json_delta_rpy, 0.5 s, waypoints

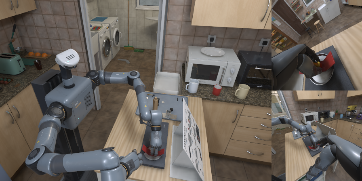R 544 -321 299, -49 43 -76, 66 75 0, 96, tips 17 -13 122, 29 106 123, 6 107 125, -18 107 121. L 616 -54 56, -2 -1 -100, -37 93 0, 17, tips 16 -28 123, 25 -62 125, 6 -62 125, -14 -43 57. Base. Camera 755 -775 1005, -27 78 -56, 95 33 0

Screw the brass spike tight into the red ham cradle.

{"right": {"position": {"x": 1.0, "y": 0.1, "z": 0.2}, "thumb": {"thumb_x": -0.1, "thumb_y": 0.1, "thumb_z": 0.0}, "index": {"index_x": 0.0, "index_y": -0.1, "index_z": 0.0}, "middle": {"middle_x": 0.0, "middle_y": -0.1, "middle_z": 0.0}, "ring": {"ring_x": 0.0, "ring_y": -0.1, "ring_z": 0.0}}, "left": {"position": {"x": -0.8, "y": -0.6, "z": 1.2}, "rotation": {"roll": 0.4, "pitch": -0.9, "yaw": -13.3}, "grip": 0.03, "thumb": {"thumb_x": 1.3, "thumb_y": -13.3, "thumb_z": -4.0}, "index": {"index_x": -1.0, "index_y": 7.6, "index_z": -2.3}, "middle": {"middle_x": 0.0, "middle_y": 6.1, "middle_z": -2.4}, "ring": {"ring_x": 0.1, "ring_y": -0.1, "ring_z": 0.0}}}
